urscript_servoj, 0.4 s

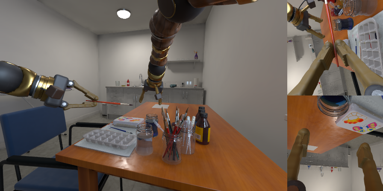R joints 113 -6 -39 57 53 -29 -7, 727 -392 188, 59 -22 -78, 48 87 11, 87. L joints 101 11 58 62 18 -34 8, 613 -95 221, 16 -92 -35, -32 29 -90, 2. Torso joints 329. Camera 169 -44 286, 87 -48 -11, -48 -88 1
servoj([1.9668, -0.1115, -0.6757, 0.9917, 0.9329, -0.5071, -0.1216]) # right
rq_move(33) # right
servoj([1.7649, 0.1911, 1.0162, 1.0893, 0.3176, -0.5883, 0.1415]) # left
rq_move(250) # left
set_torso([0.329])

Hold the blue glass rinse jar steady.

servoj([1.8902, -0.0991, -0.6310, 1.0040, 0.9091, -0.3565, -0.2305]) # right
rq_move(26) # right
servoj([1.7641, 0.1907, 1.0166, 1.0882, 0.3177, -0.5895, 0.1411]) # left
rq_move(255) # left
